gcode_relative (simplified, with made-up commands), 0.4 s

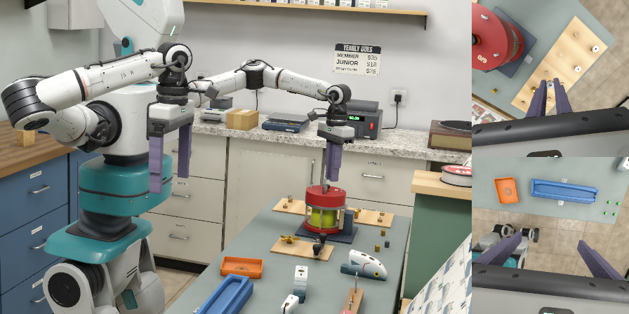R 320 -340 271, 0 0 -100, 0 -100 0, 128. L 534 412 127, 1 0 -100, -74 68 0, 16. Base. Camera 877 -1585 654, -31 92 -23, 94 33 5

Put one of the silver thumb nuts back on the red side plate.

T2 G91 G1 X-15.8 Y-94.0 Z37.4 A-0.1 B0.0 C38.2 S7.6
